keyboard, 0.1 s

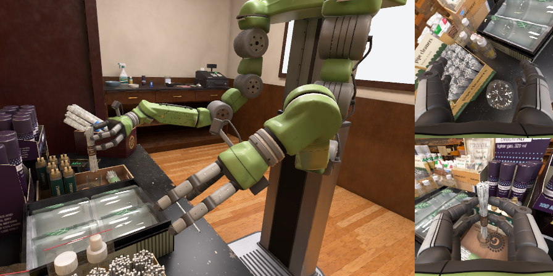R -352 259 714, -48 23 -85, -87 -1 49, 14, tips 18 -15 145, 18 15 144, -18 14 145, -18 -15 145. L -24 233 340, -76 64 -12, 23 43 87, 126, tips 18 74 147, 18 -74 147, -18 -74 147, -18 74 147. Camera 441, 1 31 95, 100 -5 0

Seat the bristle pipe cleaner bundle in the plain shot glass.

R> x14
